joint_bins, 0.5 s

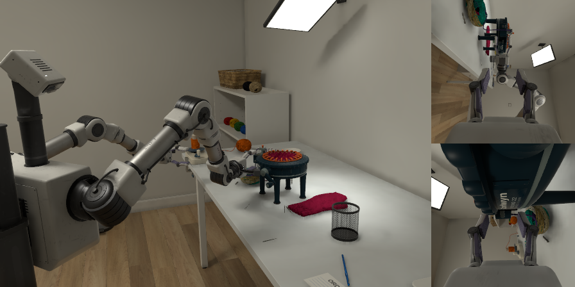R joints 128 13 100 -4 63 84, 772 -358 139, 99 -13 0, 0 0 -100, 58. L joints 112 -9 59 102 -81 -39, 717 -61 139, 10 -99 0, -1 0 100, 54. Torso joints 440. Camera -601 -991 582, 84 49 -24, 50 -87 -4

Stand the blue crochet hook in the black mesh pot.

141 133 165 127 152 122 153 127 128 127 128 128 128 143 128
